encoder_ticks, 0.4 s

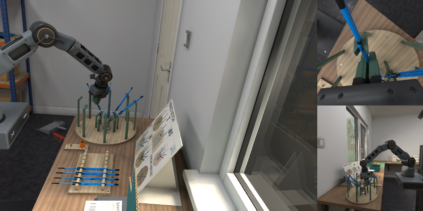R joints -24 46 83 23 59 -120, 506 266 132, -23 27 -94, 77 64 0, 2. Torso joints 511. Base. Camera 528 -1009 664, 24 89 -38, 97 -21 13
1778,2573,2995,2315,2718,682,2,511,0,0,2048

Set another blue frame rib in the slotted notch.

1780,2573,2996,2321,2717,675,20,511,0,0,2048
